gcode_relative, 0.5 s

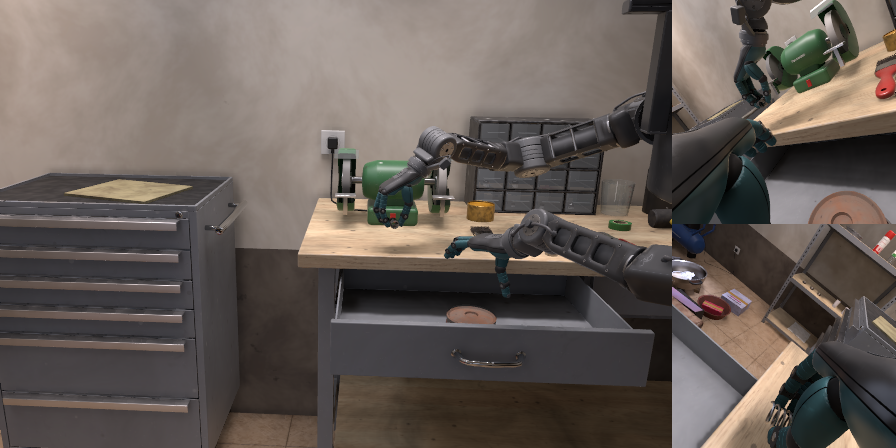R 650 -72 231, 1 1 -100, 94 34 1, 18, tips 15 31 124, 21 64 125, 4 65 125, -12 59 122. L 434 95 169, 21 -30 -93, -75 56 -35, 96, tips 14 28 114, 21 -122 114, 4 -123 115, -12 -123 111. Base. Camera 468 1322 600, 22 -94 -26, -97 -24 1

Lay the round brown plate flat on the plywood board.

T1 G91 G1 X29.3 Y-35.7 Z5.1 A0.0 B0.2 C1.1 S3.8
T2 G91 G1 X4.4 Y-47.2 Z-45.7 A10.3 B8.7 C8.0 S96.0
